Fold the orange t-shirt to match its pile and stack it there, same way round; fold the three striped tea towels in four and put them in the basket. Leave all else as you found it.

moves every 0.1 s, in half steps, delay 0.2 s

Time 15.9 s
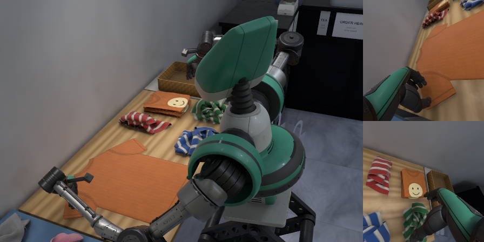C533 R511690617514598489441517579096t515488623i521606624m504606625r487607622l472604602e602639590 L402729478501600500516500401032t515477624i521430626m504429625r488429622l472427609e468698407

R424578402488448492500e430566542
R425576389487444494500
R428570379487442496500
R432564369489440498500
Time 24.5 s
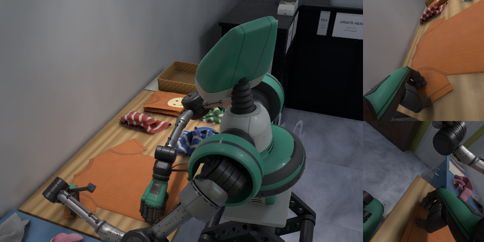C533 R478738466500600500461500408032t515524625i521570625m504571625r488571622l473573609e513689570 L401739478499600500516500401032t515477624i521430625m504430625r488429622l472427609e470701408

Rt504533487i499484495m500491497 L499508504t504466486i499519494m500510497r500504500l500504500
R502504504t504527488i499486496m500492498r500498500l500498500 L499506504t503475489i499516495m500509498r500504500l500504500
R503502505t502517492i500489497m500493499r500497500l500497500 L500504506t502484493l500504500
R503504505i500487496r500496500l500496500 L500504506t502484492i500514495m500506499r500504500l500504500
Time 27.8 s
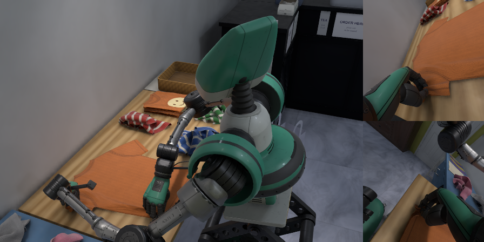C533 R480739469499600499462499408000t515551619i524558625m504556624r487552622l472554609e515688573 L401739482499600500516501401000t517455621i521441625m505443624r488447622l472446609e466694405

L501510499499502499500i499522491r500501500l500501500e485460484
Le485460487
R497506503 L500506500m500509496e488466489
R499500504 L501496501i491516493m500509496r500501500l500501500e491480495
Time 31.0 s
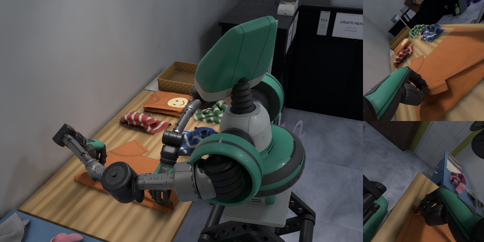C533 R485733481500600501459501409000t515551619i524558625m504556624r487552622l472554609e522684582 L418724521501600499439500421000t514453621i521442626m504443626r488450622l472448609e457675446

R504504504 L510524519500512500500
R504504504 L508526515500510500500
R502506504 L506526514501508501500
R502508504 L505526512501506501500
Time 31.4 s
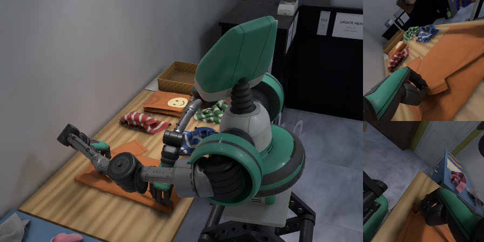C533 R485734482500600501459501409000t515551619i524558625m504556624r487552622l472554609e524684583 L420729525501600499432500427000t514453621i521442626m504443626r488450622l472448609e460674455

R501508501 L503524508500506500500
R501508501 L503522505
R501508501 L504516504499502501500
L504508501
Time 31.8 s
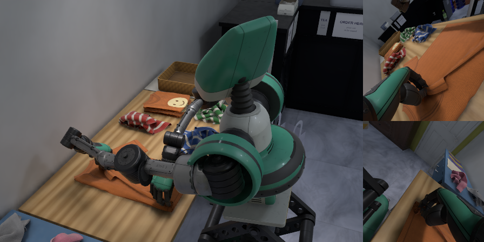C533 R485736482500600501459501409000t515551619i524558625m504556624r487552622l472554609e525685583 L421736528501600499428500430000t514453621i521442626m504443626r488450622l472448609e465672464

L501502499500502500500
hold
hold
hold
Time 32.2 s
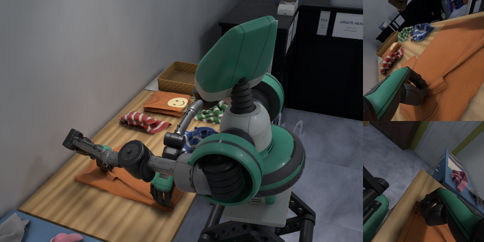C533 R485736483500600501459501409000t515551619i524558625m504556624r487552622l472554609e525685583 L422737528500600499428500431000t514453621i521442626m504443626r488450622l472448609e466672466

hold
R498500496 L497500495
R498500493 L494500492
R497500492 L491500489e495502493
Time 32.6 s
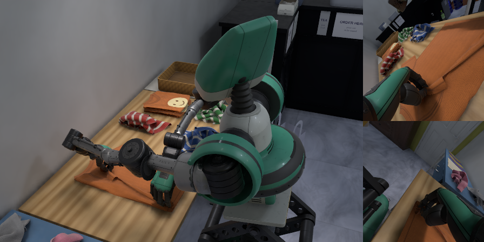C533 R485736482500600501459501409000t515551619i524558625m504556624r487552622l472554609e525685583 L421737527500600499428499431000t514453621i521442626m504443626r488450622l472448609e466672466

R497500492t504520489 L494500489t505476487e491506486
R497500495t503512494i496485494m501494498r500502500l500501500 Lt504484492i499517493m501508496r500498500l500498500
Rt501496502i497494498m501499500r500505500l500505500 Lt502500500i500507497m501503498r500494500l500494500
Rt500485505i497500500m500502501r500507500l501506500 Lt501512503i500499499m500498499r500493500l500492500
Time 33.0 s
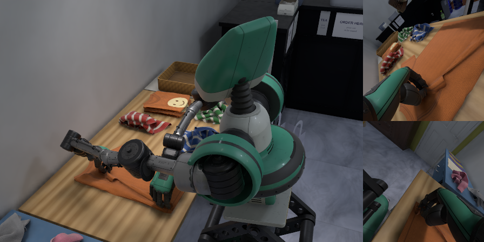C533 R485736481500600501459501409000t515551619i524558625m504556624r487552622l472554609e523686582 L420737526500600499428500431000t514453621i521442626m504443626r488450622l472448609e464672464

Rt500482505i498501500m500503500r500506500l500506500 L500500500t501514504r500492500l500493500
Rt501482505l500504500 Lt501514504i499498500m500498500l500495500
Rt500492502l500502500 Lt500506502i499498500
Rt500499500 Lt500501500
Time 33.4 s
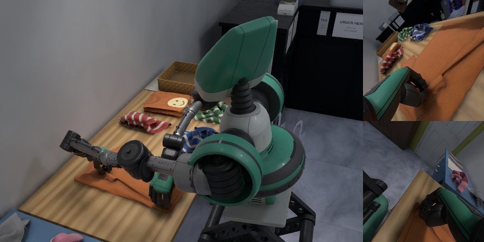C533 R485736481500600501459501409007t515537624i521559626m504559625r488559621l472561609e523686582 L420737525500600499428499431007t515464624i521442625m504441625r488442622l472440609e465672464

Rt500500499i500502499m500502500r500502500l500502500 Lt500501500i499497500m500497500r500497500l500497500
R501500501i500503500m500503500r500503500l500503500 L503500503i500496500m500495500l500497500
R503500503 L503500505t500502500i500496500e506496511
R502500504t500496500i500505500m500504500r500505500l500505500 L503500505t500504500i501495500m500495500r500496500l500496500e508494515
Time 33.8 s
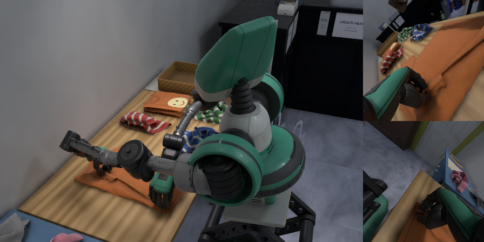C533 R485736481500600501459501409012t515533624i521560625m504560625r487560621l472563609e523686582 L420737525500600499428500431013t515467625i520439625m504439625r488439622l472437609e465672464

R503498505t500497500i500503500r500503500l500503500 L505498507t500503499i501498500m500499500r500498500l500497500
R503498505t500492500i500508500m500508500r500508500l500508500 L506498508t500507500i500494500m500494500r500493500l500493500
R503500508 L506500511500498500500t500506500i500495500r500494500l500494500
R505498512 L506500514500490500500e487518472
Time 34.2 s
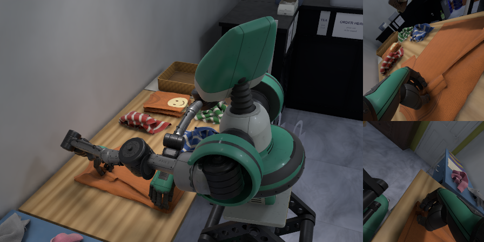C533 R485736482500600501459501409020t515529624i521565625m504565625r487565622l472567609e524686583 L421737527500600499427499431021t515471624i521435625m504435625r488435622l472433609e466671466

R508496515 L509498516500484500500e473534441
R509496516 L514494515500480500500r500499500e475534438
R510496519 L516496515500480500500e483528453
R511492521 L517492518503480500500
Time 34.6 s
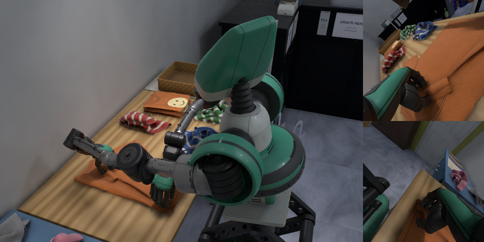C533 R486736485500600501459501409032t515524624i521570625m504571625r487571622l472573609e527685586 L423737530500600499433499425031t515476625i521430625m504430625r488430622l472428609e462677458

R511490521 L517492518501480499500
R508484518 L514486518500480500500
R507480517 L512478516500480500500
R508472515 L511472512500480500500
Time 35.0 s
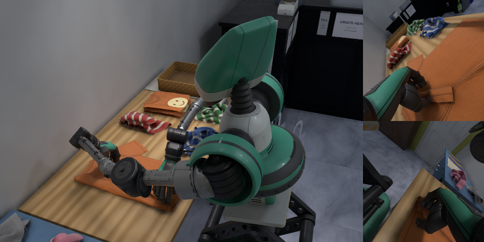C533 R489734489500600501459501409032t515523624i521570625m504571625r487571622l472573609e531682589 L426735534500600499447499415032t515476625i521430625m504430625r488429622l472428609e460680451

R508464512 L510464509500480500500
R505456510 L510456509500480500500
R503450508e498470509 L506450508500480500500
R503454505 L505454507501482499500
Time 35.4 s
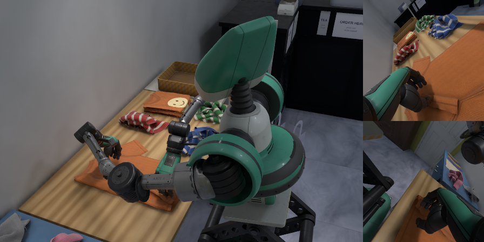C533 R490728492500600501459501409032t515523624i521570625m504571625r487571622l472573609e533679592 L428728537500600499459499409032t515476625i521430625m504430625r488429622l472428609e459680446

R502464504 L503464503500482500500
R501480501 L503480503500488500500
hold
R500498500
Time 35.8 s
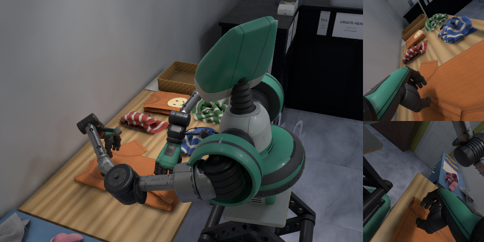C533 R490719493500600501459501409032t515523624i521570625m504571625r487571622l472573609e533674593 L429720538500600499472499404032t515476625i521430625m504430625r488429622l472428609e457678443

hold
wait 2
R494502497t500505500i500494500m500495500r500494500l500494500 L497502495500502500500t500494500i500505500m500505500r500506500l500506500
R486506495t500511500i500489500m500490500r500489500l500489500 L492506488500506500500t500488500i500510500m500511500r500512500l500511500
R477512496t500512500i500488500m500489500r500488500l500488500 L486510482500508500500t500488500i500511500m500512500r500512500l500512500
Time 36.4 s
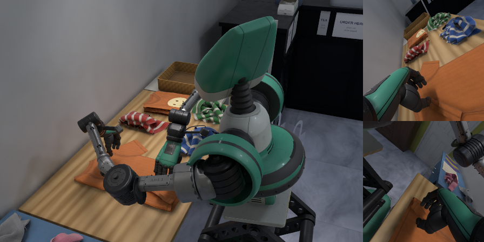C533 R490719493500600501459501409031t515524624i521570625m504570625r487570622l472572609e532674593 L429720538501600499472499404030t515476625i521430625m504430625r488430622l472428609e457678443

R471514493t500503499i500498499m501500500r500495500l501495500 L483514480500510500500t500496499i500502500m500501500r500505500l501504500
R470516492t501514496i500492498m501497499r500496500l501496500 L483514477500512500500t502485495i500508498m500504498r500503500l501503500
R470516492t500502500i500498500m500496500 L484514475500512500500t500498500i500503500m500503500e498498493
R468516493t501507498i500495499m500497499l500498500 L483514477500512500500t501489497i500507498m500505499e498494496
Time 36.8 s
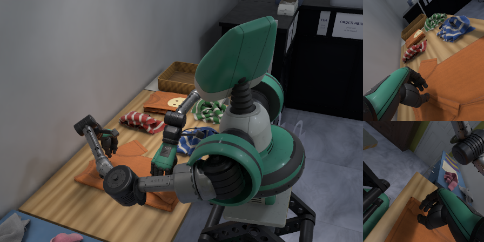C533 R485721492501600501459501409013t515533624i521560625m504563625r487560622l472562609e529676590 L426722534501600499466499406012t515465624i521439625m504439625r487440622l472438609e457679442

R468514493t502515494i500490496m500494498 L483514477500510500500t502482492i499510496m500506498
R468514493t500497501i500501500m500501500 L483514477500510500500t500501500i499500500m500501500
R470516492t500505498i500497499m500498500 L483516477500512500500t500502501i500500501
R470516492t500497501i500500501m500501501 L483516477500512500500t500510504i500498502m500498502
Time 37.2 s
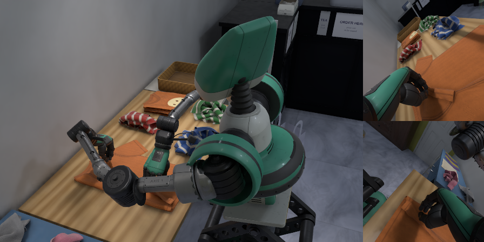C533 R478725490501600501459501409000t516544621i521554623m504557624r487558622l473560609e525678587 L422725529501600499458499409000t516454621i521445624m504445623r487442622l473440609e457678441

R470514492t500494502i500504501m500502501 L483516477500512500500t500502501i500499500
R474516493t500503500i500499500m500499500 L485516478500512500500t500505502i500499501
R481522494t499495502i500502501m500499501 L489520482500510500500
R491528495t500504499i500497499m500499500 L494526489500510500500
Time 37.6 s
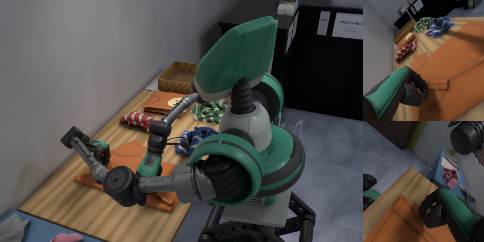C533 R472728489501600501459501409003t516539623i521556625m504559625r487558622l473560609e521680584 L419729524501600499450500413002t515461624i521443625m504443625r487442622l473440609e457678443

R500530494t500495502i500502501m500500501 L497532492500510500500
R507530495 L501532496499510501500
R511528497 L504528498499508501500
R520518502e510502507 L513516506500506500500
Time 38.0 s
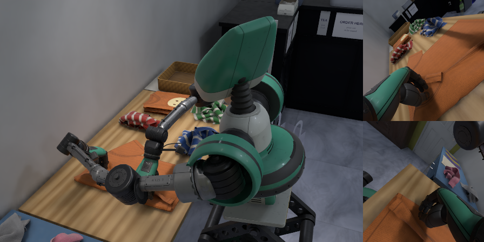C533 R470734487500600501459501409002t515539623i521556625m504558625r487558622l473560609e521683582 L417735521501600499444500417005t515463625i521443626m504443625r487442622l473440609e458680446

R530506505 L522506512
R536500508 L529500515
R536500508 L529500515
R536500508 L528500517m500499500
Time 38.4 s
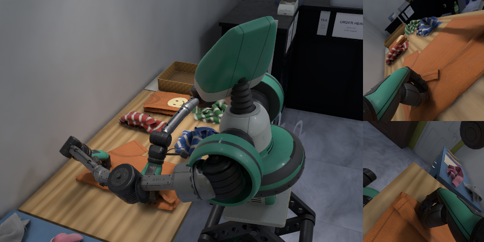C533 R475738488500600501459501409005t515537624i521557625m504558626r487558622l473560609e524683584 L421738523501600499441500420005t515463625i521443626m504443625r487442622l473440609e459682446

R536502508 L526502516i500499499
R533502511 L528500517
R529500515 L529500518
R525500520t500499500 L531500520
